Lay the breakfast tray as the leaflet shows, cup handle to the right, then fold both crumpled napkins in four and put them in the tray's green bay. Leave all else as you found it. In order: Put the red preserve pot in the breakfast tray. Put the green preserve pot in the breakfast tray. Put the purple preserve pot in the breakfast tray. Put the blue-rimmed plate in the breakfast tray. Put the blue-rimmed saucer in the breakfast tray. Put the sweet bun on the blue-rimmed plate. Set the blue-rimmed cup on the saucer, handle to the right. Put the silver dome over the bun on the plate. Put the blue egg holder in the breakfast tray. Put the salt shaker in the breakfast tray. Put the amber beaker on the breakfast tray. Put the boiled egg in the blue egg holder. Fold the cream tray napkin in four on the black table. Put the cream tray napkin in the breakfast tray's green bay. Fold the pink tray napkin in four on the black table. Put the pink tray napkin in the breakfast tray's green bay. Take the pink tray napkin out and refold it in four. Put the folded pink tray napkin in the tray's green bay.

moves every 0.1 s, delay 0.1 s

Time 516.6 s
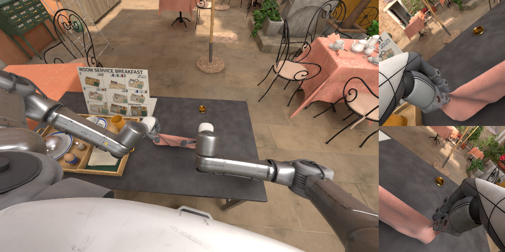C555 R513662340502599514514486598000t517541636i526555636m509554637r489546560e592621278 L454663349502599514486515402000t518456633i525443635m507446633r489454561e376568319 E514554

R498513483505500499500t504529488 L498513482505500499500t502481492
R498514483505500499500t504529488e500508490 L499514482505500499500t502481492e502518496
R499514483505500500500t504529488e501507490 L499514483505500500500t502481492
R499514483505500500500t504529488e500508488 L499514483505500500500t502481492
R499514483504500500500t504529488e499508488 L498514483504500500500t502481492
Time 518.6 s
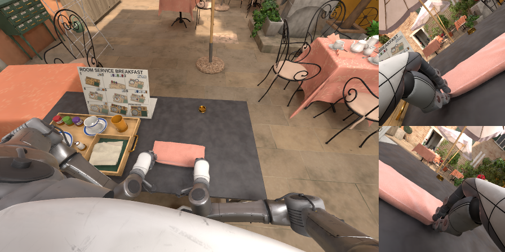C555 R510684315505591540513459590000t517541636i526555636m509554637r489546560e589635258 L451684324506591541487541410000t518456633i525443635m507446633r489454561e379599306 E514554

Rt504529488 L500499499t502481492
Rt503528489m496487493 Lt502481492i498511496m499507497
Rt502517493i499496498m497495496r500499502 Lt500490496i499503498m500500499r500501502
Rt499499497i500510500m499509498r500499506 Lt498506500i500491500m500488502r500501506
Rt498488498i500513499m498517498r500498510 Lt497515501i500484501m501481502r500504508
Rt498485499i500518500m499520499r500498509 Lt497518501i500483500m500481502r500503508
Ri500513500m499514501 Lt498513501i500490500m500490501r500501505
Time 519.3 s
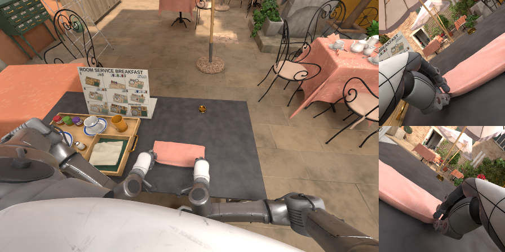C555 R510684315505591540513459590012t516536634i526564635m508565634r489544568e589635258 L451684324506591541487541410016t516465634i525433636m507432635r489457567e378599306 E514554

Rt499495500i500507500m499506501 Lt499505500m500497500r500499503
Rm500500501
Rm500499500
Lt500499500
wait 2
R500496497t499497500i500503500m500503500 L500495497499500500500t500503500i500497500m500498500
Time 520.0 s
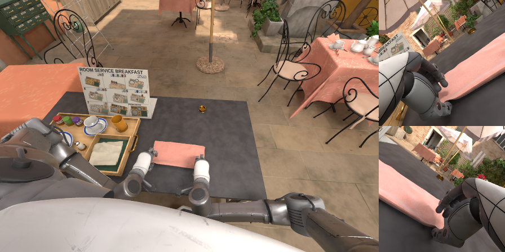C555 R510684315505591540513459590030t515527634i526574635m507573635r489543572e589635258 L451684324506591541487541410030t515472634i525426635m507426635r489456571e378599306 E514554

R501491494498500500500t499494500i500507500m500507500 L499489495498500500500t499506500i500494500m500494500
R503485492496499500500t498491500i500510500m500510500 L498483494496502501500
R506480493495498500500t499492500m500508500e511494505 L498480495494504501500e490477507
R511477499492496500500m500505500e518488510 L498480499492507502500m500499500
R516477505490494500500e524482513 L498482504491510502500
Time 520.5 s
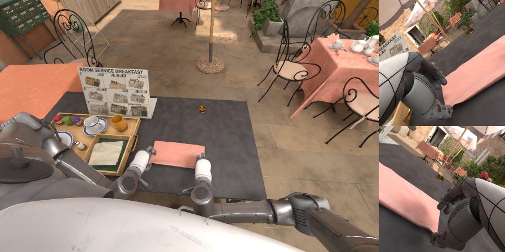C555 R512676313504594533510467594050t513518634i526584635m507584635r489543572e594632259 L450676322506594533481533408042t514478634i525420635m507420635r489456571e374590308 E514554

R520477508489494501500e529478513 L498483507491511502500
R523478508490493501500 L498483508491512502500
R526481509491492500500 L498484507492513503500
R528485510493491500500 L499487506494513502500
R530488510494491500500 L499490506496514502500
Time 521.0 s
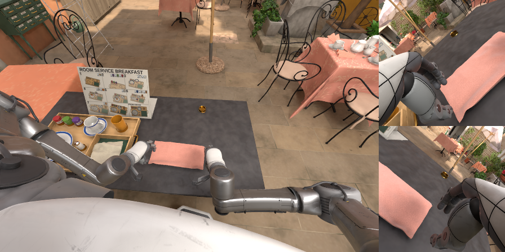C555 R523667317500599517497483599051t513517634i526584635m507585635r489543572e610619264 L448669325507598518461519410042t514478634i525420635m507420635r489456571e369571311 E514554

R530489510495492499500e535465506 L499491507496515502500
R530489510495492499500e532463506 L499491508496515503500
R530489511495492499500e531463504 L499492508496514503500
R530489510495492500500e530462502 L499492508496514502500
R530489510495492500500e527462500 L499491508496514502500e494482495
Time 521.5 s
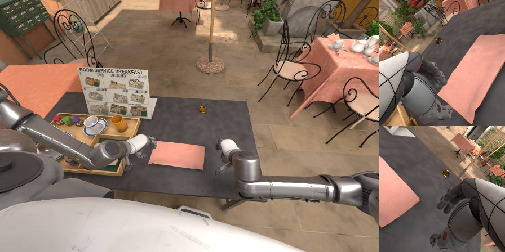C555 R538662322500600508483492598051t513517634i526584635m507585635r489543572e627601266 L448665329506599509438511422042t514478634i525420635m507420635r489456571e367558311 E514554

R528489509495492500500 L499492508497514502500
R526491508495493500500 L499493507497512502500
R520493506496495500500 L500494505498509501500
R514494505498496500500 L500495503498506501500
R507496502
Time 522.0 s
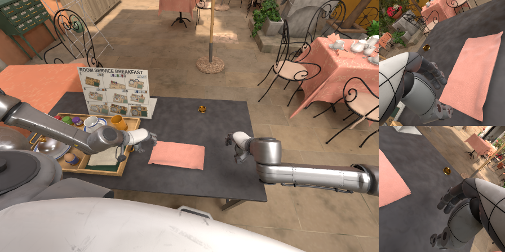C555 R550658326500600500471499596051t513517634i526584635m507585635r489543572e635587265 L447663332504600503424505436042t514478634i525420635m507420635r489456571e365552310 E514554

L500499500500501500500
L500499499
hold
hold
R501500499
R501501499
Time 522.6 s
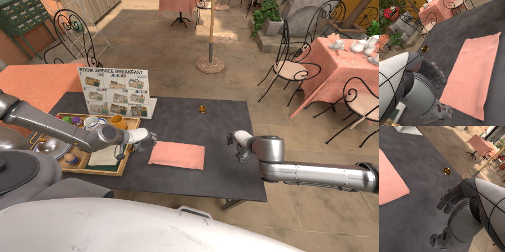C555 R550658326500600501471499596051t513517634i526584635m507585635r489543572e636586265 L447662332504600503423505436042t514478634i525420635m507420635r489456571e365551310 E514554

hold
hold
hold
L504500499500502500500
L507501499500504500500
L512502500500508501500
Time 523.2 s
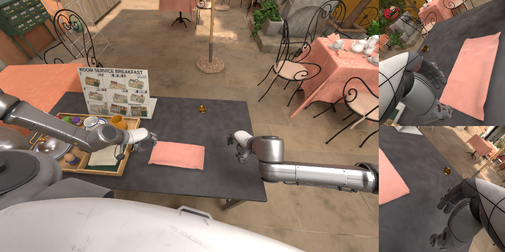C555 R550658326500600501471499596051t513517634i526584635m507585635r489543572e636586264 L448663332504600503422505438042t514478634i525420635m507420635r489456571e366552311 E514554

L515503500500511501500
L519504500500513501500
L522504500500515500500
L524504501500516500500
L524505500499516501500
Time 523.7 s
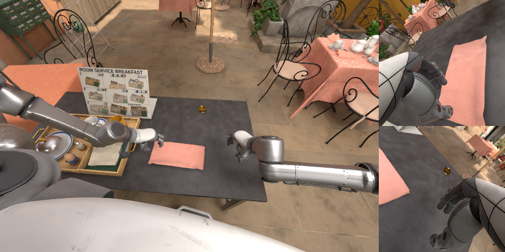C555 R550658326500600501471499596051t513517634i526584635m507585635r489543572e636586264 L456665333504600502410504456042t514478634i525420635m507420635r489456571e372555318 E514554

L524505500500516501500
L524505500500516501500
L524504500500516500500
L523504500500516500500
L521505500499516501500
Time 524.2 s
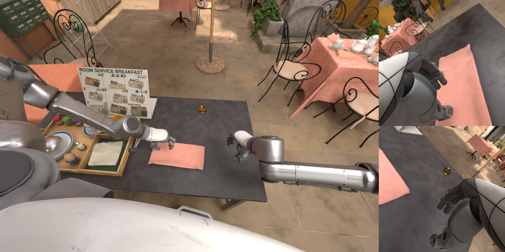C555 R550658326500600501471499596051t513517634i526584635m507585635r489543572e636586264 L470669333503600501401503486042t514478634i525420635m507420635r489456571e381560326 E514554

L520505500499517501500
L518506500500517501500
L515508499500515500500
L515515500500510500500e514523505
L516523500e516529504
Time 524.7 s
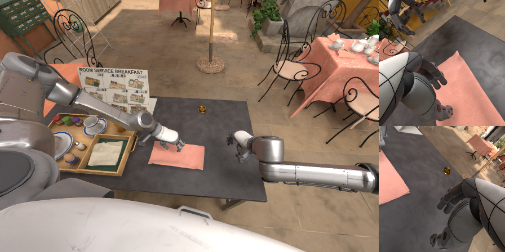C555 R550658326500600501471499596051t513517634i526584635m507585635r489543572e635586264 L477672333502600500401502512042t514478634i525420635m507420635r489456571e389567331 E514554

L512527499
L506525499500500500500
L502519499
L500513498
L500506498
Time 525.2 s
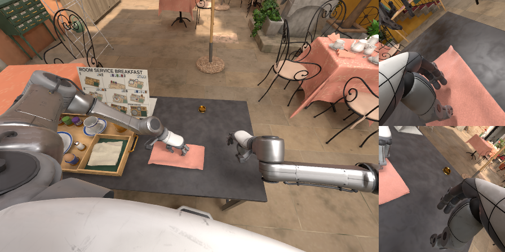C555 R550658326500600501471499596051t513517634i526584635m507585635r489543572e636586264 L482684333502600499401502514042t514478634i525420635m507420635r489456571e393578330 E514554

hold
hold
L500500499
L500501499
L500503499
hold
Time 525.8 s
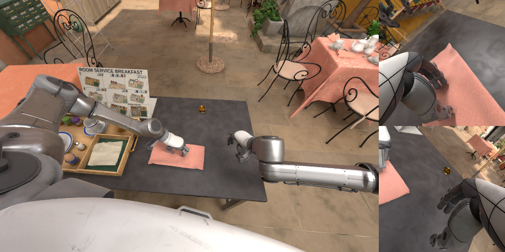C555 R550658326500600501471499596051t513517634i526584635m507585635r489543572e636586264 L482686333502600499401502514042t514478634i525420635m507420635r489456571e393579330 E514554

hold
L500501499
hold
L500502499
hold
R500500499
L500503499
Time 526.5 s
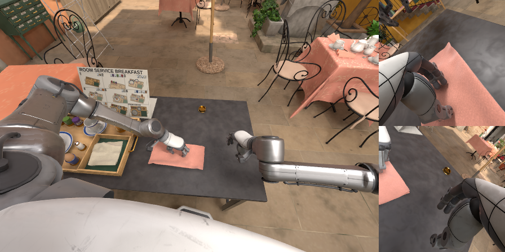C555 R550658326500600501471499596051t513517634i526584635m507585635r489543572e636586265 L482687334501600499401501514042t514478634i525420635m507420635r489456571e394580331 E514554

hold
R500499499
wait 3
Lt500497500i500503500m500503500
Lt501493500i500506500m500505500
Lt502491500i500504500
Lt501496500i500504500m500505500
Lt501496500i500504500m500505500
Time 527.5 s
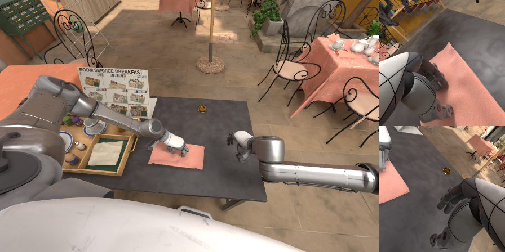C555 R550658326500600501471499596051t513517634i526584635m507585635r489543572e636586264 L482687334501600500401501514033t515474634i525425635m507425635r489456571e394579331 E514554

Lt501497500i500504500
Li500504500
Lt501496500
Lm500502500
L500503498t501486497i499506498m500506498r500500497
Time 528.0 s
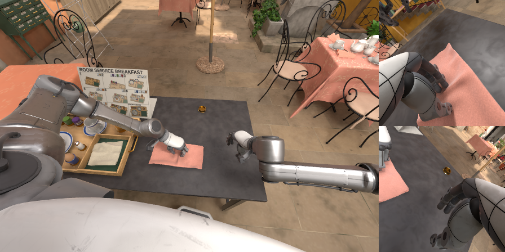C555 R550658326500600501471499596051t513517634i526584635m507585635r489543572e636586264 L482687334501600500401501514028t515473634i525429635m507429635r489456571e394579331 E514554

Lt502478494i499510497m499511496
Lt502478493i499510497m499510496r500500497
Lt500489497i500506499m500506499r500500497
Lt499500501i500501501m500500501r500500497
L499502498t498503502i500500501r500500497
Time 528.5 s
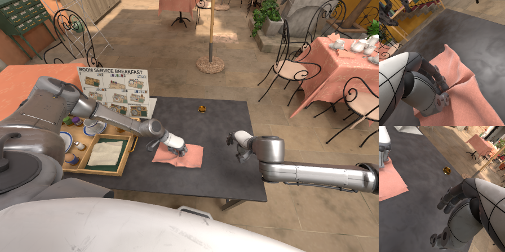C555 R550658326500600501471499596051t513517634i526584635m507585635r489543572e636586264 L482687333502600499401502514001t518456630i525438633m506439632r489456567e394580330 E514554

L499503499t498504502m500499501r500500497
Lt499504501r500499497
Lt499505501i501498501m501499501
Lt499505502r500499500
Lt499505502m500499502r500500502
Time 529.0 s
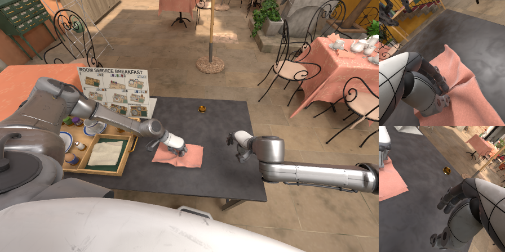C555 R550658326500600501471499596051t513517634i526584635m507585635r489543572e636586264 L482687334502600499401502513005t517459632i525438634m507438634r489455563e393581330 E514554

Lt499505502i500497502r500500503
L499504499r500501503
Li500498501r500501503
hold
Li501498501r500500502
Lt499504501r500500502
L499504499t500497499i500502500m500502499r500500501
L499503499t501488496i499506498m500506497r500499498
